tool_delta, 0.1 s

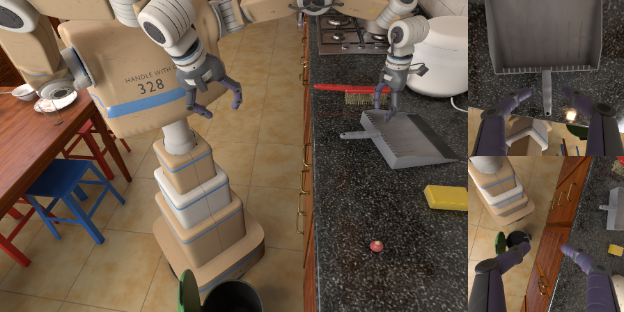R -64 360 529, 23 94 27, 96 -25 8, 46, tips 0 -31 146, 0 31 147. L 402 542 717, 0 100 0, 8 0 -100, 46, tips 0 32 146, 0 -31 147. Camera 1557, -7 69 72, 100 10 0

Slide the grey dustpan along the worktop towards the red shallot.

R498501502498502504501t500500500i500500500 L504499508500501501501t500500500i500500500
